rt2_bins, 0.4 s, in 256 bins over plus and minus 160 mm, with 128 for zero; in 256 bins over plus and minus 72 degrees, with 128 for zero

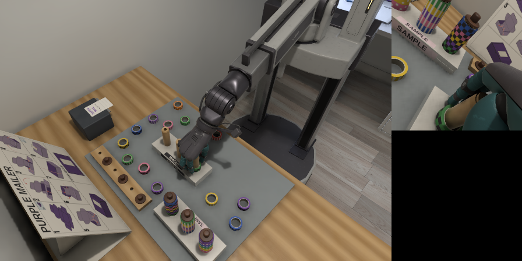R 719 -3 58, 0 -1 -100, 99 -17 0, 36, tips 14 19 122, 24 69 123, 6 70 123, -7 29 64, -17 31 56. Base. Camera 1087 303 805, -49 -41 -77, -62 78 -1

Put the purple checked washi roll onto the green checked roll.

0 128 135 172 129 128 124 107 128 123 128 128 138 128 128 136 128 127 129 133 128 128 134 128 128 128
